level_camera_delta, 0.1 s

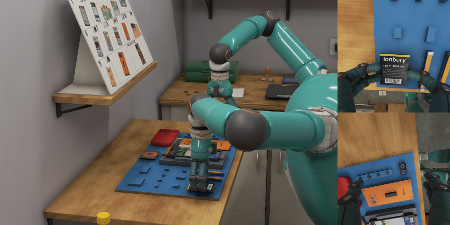R 162 621 1843, 0 100 0, 91 0 -40, 126, tips 0 -75 146, 12 74 147, -12 74 147. L 77 680 1443, -1 100 -2, 25 2 97, 49, tips 0 34 132, 12 -32 132, -12 -32 132. Base. Camera 1602, -1 30 95, 100 2 0

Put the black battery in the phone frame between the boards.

Rt500500500i500500500m500500500 L500492503500500500485t500496499i500503499m500503499 B500500500
